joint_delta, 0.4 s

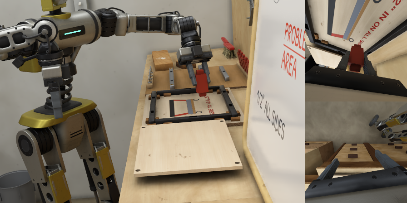R joints 97 73 -85 121 98 -99 -2, 359 -301 158, 0 0 -100, -77 64 0, 110. L joints 68 64 -68 115 76 -64 13, 481 213 109, 42 -32 -85, 60 80 0, 38. Torso joints 473. Base. Camera 1305 -1032 492, -62 73 -28, 78 62 -10

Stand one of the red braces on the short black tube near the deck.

R500501500501500501500500 L525307479377496478426462 B500500500
